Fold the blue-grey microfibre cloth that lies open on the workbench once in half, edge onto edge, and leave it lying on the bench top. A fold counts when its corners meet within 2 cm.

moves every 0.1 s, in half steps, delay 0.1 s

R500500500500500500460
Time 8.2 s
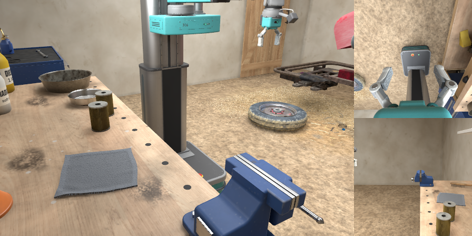C522 R584534501499600500412499453070e572485523

R489500491500500500460
R473500479500502500460
R448500462500504500460
R428500445500504500500
R419500437500504500500
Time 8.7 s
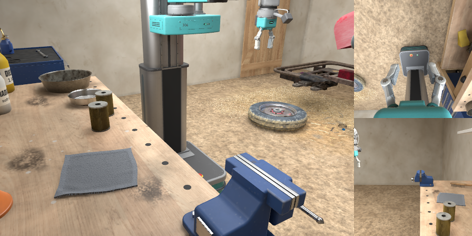C522 R571534491499600500410499456035e564485517

R417500436500504500500
R417500436500506500500
R415500435
R413500434499504502500
R414500437499506502500
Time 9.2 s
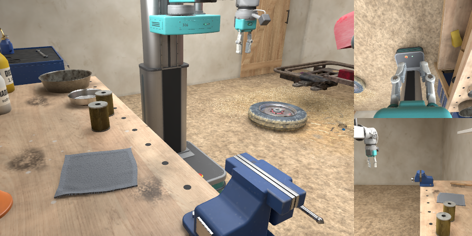C522 R549534474499600500409500460025e545485500

R416500434497506501500
R419500433498506499500
R417500436500504500500
R415500435499504502500
R415500435499506502500
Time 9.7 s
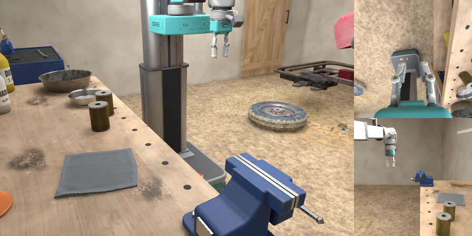C522 R528534458500600500407500464025e526485484

R417500436500506500500
R417500436500504500500
R415500435499504502500
R415500435499506502500
R416500438500506500500
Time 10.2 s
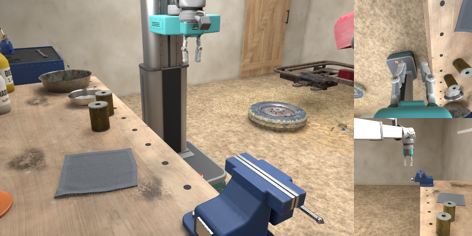C522 R505534440500600500405500468025e506485466

R417500439500504500500
R419500437500504500500
R415500435499506502500
R413500434499506502500
R424500443500504500500
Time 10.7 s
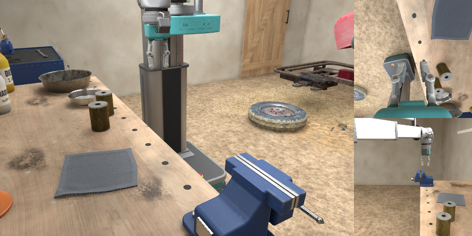C522 R480534421500600500404500473025e486485449

R438500451500504500500
R453500462
R464500474
R480500486
R493500496500502500500
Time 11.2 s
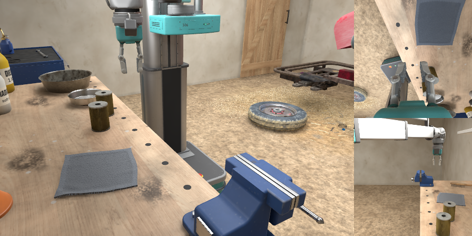C522 R471534414500600500403500474025e475485439

hold
hold
R500500500
R500502500
R500510500e500510500
R500522500e500522500
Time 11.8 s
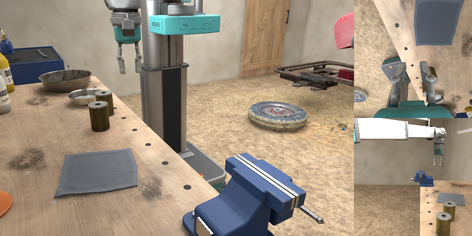C522 R471535414500600500403500475025e475486439

R500532500e500532500
R500542500e500538500
R500550500e500544500
R500558500e500546500
R500558500e500544500
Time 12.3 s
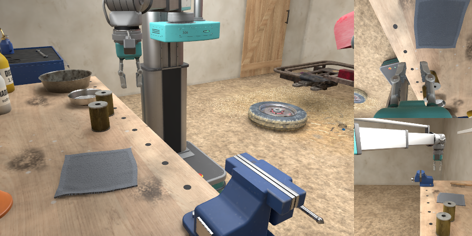C522 R471546414500600500403500475025e475497439

R500556500e500544500
R500558500e500544500
R500558500e500544500
R500556500e502544501
R500556500e500544500
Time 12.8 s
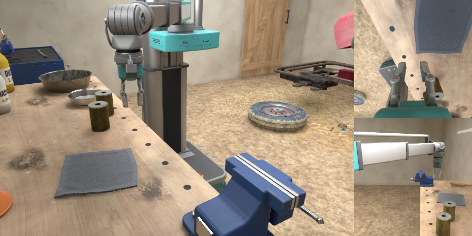C522 R471558414500600500403500475025e475509439

R500558500e500544500
R500556500e500544500
R500558500e500544500
R499556502e501544503
R499558502e501544503
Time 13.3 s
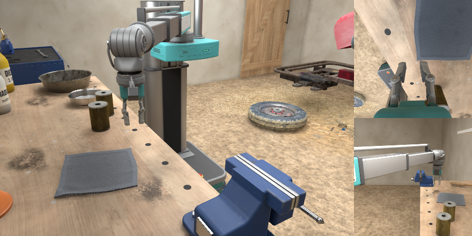C522 R471571414500600500403500475025e475522439

R500556500e500544500
R500558500e500544500
R500558500e500544500
R500552500e500544500
R500544500e500544500
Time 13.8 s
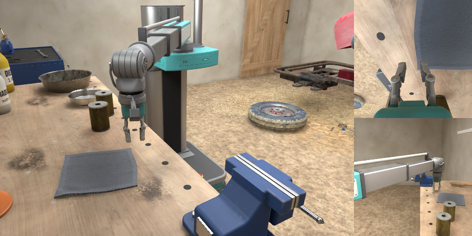C522 R471583414500600500403500475025e475534439

R500532500e502532501
R500514500
hold
hold
hold
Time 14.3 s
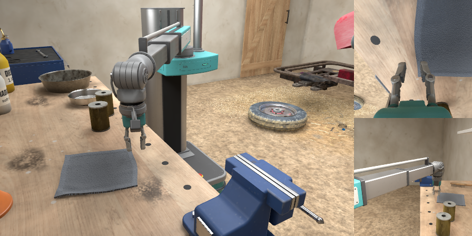C522 R471587414500600500403500475025e475538439

R501500498
R502500485
R504500470500502500500
R506500462500504500500
R505500464
R503500479
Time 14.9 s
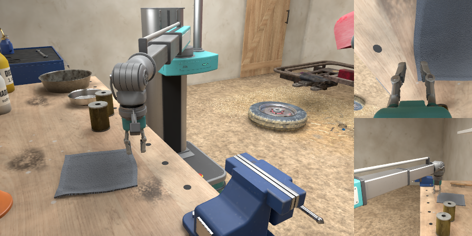C522 R472587407500600500403500477025e476538432

R502500492
hold
hold
R498500499
R498510499e500510500
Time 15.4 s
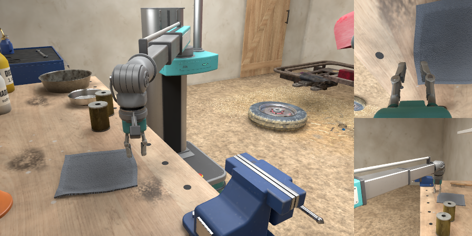C522 R472587405500600500403500477025e476538431

R500526500e500526500
R500538500e502538501
R500538500e502538501
R499526502e500526500
hold
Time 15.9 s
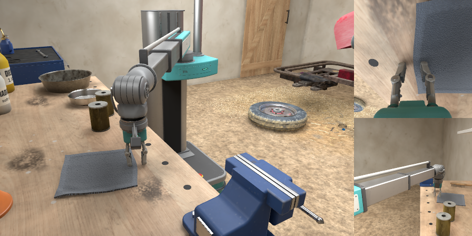C522 R472595406500600500403499477025e476546431

hold
hold
R503502499
hold
R503502499501500498474
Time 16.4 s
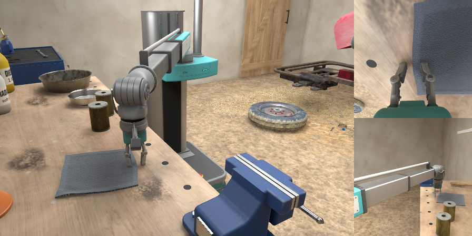C522 R472595406499600500403499477025e476546431

hold
hold
hold
hold
hold
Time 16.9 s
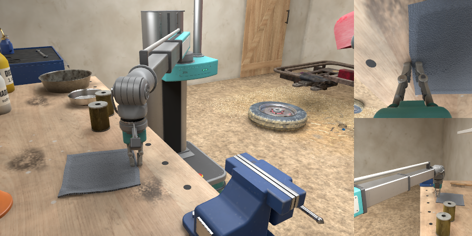C522 R472595406499600499403499477004e476546431

hold
hold
hold
hold
R500502496503500483500
R497500498508500467500
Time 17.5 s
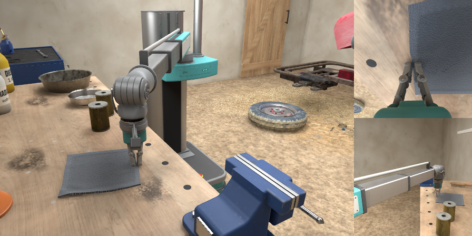C522 R472595406500600500403500477003e474546430

R489496496509500461500
R481490493509500461500
R469486489507500465500
R459482490508500467500
R450480491507500472500
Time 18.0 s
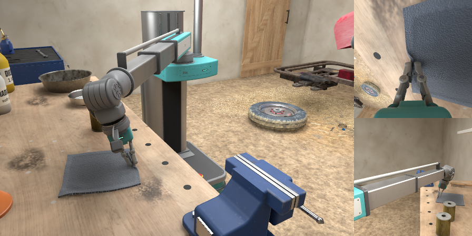C522 R467593404532594507408533478002e455547425

R440480487505500475500
R435482484503500479500
R431484482503500483500
R423490484503500490500
R421496483
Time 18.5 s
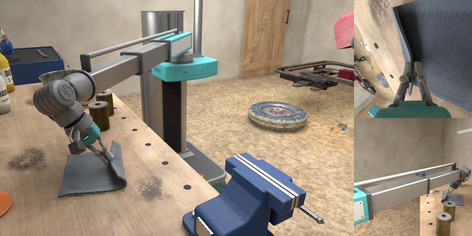C522 R447588400551585512417552481002e431547418

R426500484499500502500
R434504486499500506500
R442508489498500511500
R452510487496500514500
R466510491496500514500
